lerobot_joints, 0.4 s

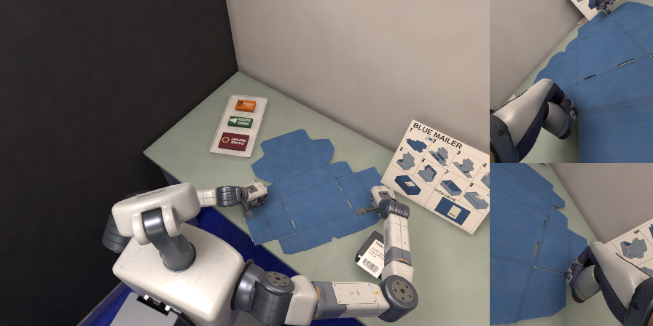R joints 45 54 -59 72 86 -32 -24, 640 -367 12, 13 5 -99, 89 44 14, 0, tips 21 43 81, 19 40 121, 6 44 74, -10 40 66, -22 39 60. L joints 33 32 -65 111 12 -61 45, 489 33 12, 14 -6 -99, -88 46 -15, 0, tips 21 -44 80, 18 -43 122, 6 -43 75, -10 -40 66, -22 -39 60. Torso joints 737. Base. Camera -153 -382 1352, 48 34 -81, 43 -89 -12
{"right_j1.pos": 45.4, "right_j2.pos": 54.2, "right_j3.pos": -59.4, "right_j4.pos": 71.5, "right_j5.pos": 85.7, "right_j6.pos": -32.4, "right_j7.pos": -23.9, "right_grip.pos": 0, "right_thumb_x.pos": 21.0, "right_thumb_y.pos": 43.2, "right_thumb_z.pos": 80.5, "right_index_x.pos": 18.7, "right_index_y.pos": 39.6, "right_index_z.pos": 121.3, "right_middle_x.pos": 6.2, "right_middle_y.pos": 43.6, "right_middle_z.pos": 74.3, "right_ring_x.pos": -10.2, "right_ring_y.pos": 40.4, "right_ring_z.pos": 66.5, "right_little_x.pos": -22.4, "right_little_y.pos": 38.7, "right_little_z.pos": 59.9, "left_j1.pos": 32.8, "left_j2.pos": 32.0, "left_j3.pos": -65.1, "left_j4.pos": 111.5, "left_j5.pos": 12.1, "left_j6.pos": -61.5, "left_j7.pos": 44.9, "left_grip.pos": 0, "left_thumb_x.pos": 21.1, "left_thumb_y.pos": -44.1, "left_thumb_z.pos": 80.2, "left_index_x.pos": 18.2, "left_index_y.pos": -42.6, "left_index_z.pos": 122.0, "left_middle_x.pos": 6.3, "left_middle_y.pos": -43.4, "left_middle_z.pos": 74.6, "left_ring_x.pos": -9.9, "left_ring_y.pos": -40.3, "left_ring_z.pos": 66.1, "left_little_x.pos": -21.7, "left_little_y.pos": -39.0, "left_little_z.pos": 59.8, "t1.pos": 736.8, "forward.pos": 0.0, "left.pos": 0.0, "turn_left.pos": 0.0}

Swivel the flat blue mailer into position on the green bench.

{"right_j1.pos": 45.1, "right_j2.pos": 52.9, "right_j3.pos": -59.3, "right_j4.pos": 69.7, "right_j5.pos": 86.8, "right_j6.pos": -32.0, "right_j7.pos": -25.5, "right_grip.pos": 0, "right_thumb_x.pos": 21.7, "right_thumb_y.pos": 44.8, "right_thumb_z.pos": 81.3, "right_index_x.pos": 13.7, "right_index_y.pos": 65.6, "right_index_z.pos": 128.3, "right_middle_x.pos": 6.0, "right_middle_y.pos": 43.9, "right_middle_z.pos": 74.7, "right_ring_x.pos": -10.2, "right_ring_y.pos": 40.4, "right_ring_z.pos": 66.4, "right_little_x.pos": -22.2, "right_little_y.pos": 37.9, "right_little_z.pos": 60.5, "left_j1.pos": 32.2, "left_j2.pos": 30.4, "left_j3.pos": -65.8, "left_j4.pos": 110.6, "left_j5.pos": 11.3, "left_j6.pos": -61.5, "left_j7.pos": 45.4, "left_grip.pos": 0, "left_thumb_x.pos": 21.1, "left_thumb_y.pos": -44.2, "left_thumb_z.pos": 80.2, "left_index_x.pos": 17.3, "left_index_y.pos": -48.2, "left_index_z.pos": 123.9, "left_middle_x.pos": 6.3, "left_middle_y.pos": -43.4, "left_middle_z.pos": 74.6, "left_ring_x.pos": -9.9, "left_ring_y.pos": -40.2, "left_ring_z.pos": 66.7, "left_little_x.pos": -21.9, "left_little_y.pos": -38.6, "left_little_z.pos": 60.5, "t1.pos": 735.9, "forward.pos": 0.0, "left.pos": -0.1, "turn_left.pos": 0.0}
